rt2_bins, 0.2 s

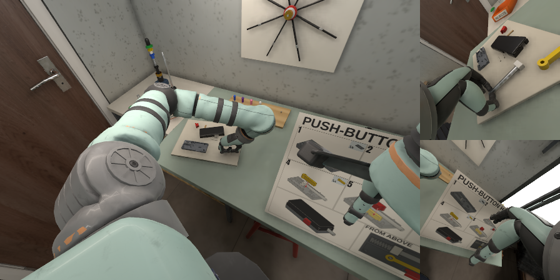R 342 31 294, 0 0 -100, 100 0 0, 81, tips 13 -10 103, 18 89 104, 3 90 105. L 390 382 7, 0 1 -100, 71 -70 0, 0, tips 15 -30 91, 16 -46 91, 5 -37 62. Camera 120 66 566, 35 56 -75, 77 -63 -11

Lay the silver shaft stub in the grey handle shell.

0 128 128 128 128 128 128 0 128 128 128 128 128 128 128 128 128 128 129 130 128 128 128 255 129 125 127 129 131 126 128 128 127
